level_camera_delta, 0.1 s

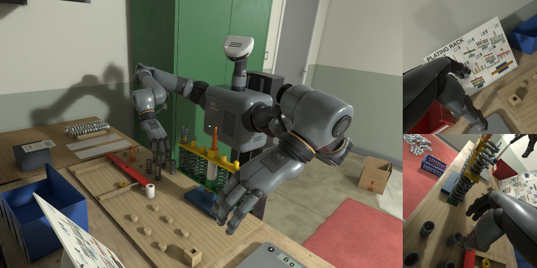R -129 459 904, 3 100 1, 55 -1 -83, 49, tips 17 14 124, 26 79 125, 6 79 125, -13 40 67. L 99 313 425, -16 97 21, 80 0 60, 96, tips 17 13 122, 29 -106 123, 6 -107 125, -18 -107 121. Camera 1486, 2 38 93, 100 -6 0

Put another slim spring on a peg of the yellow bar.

R492522504498492503499t500500500i500500500m500500500r500500500 L500500500
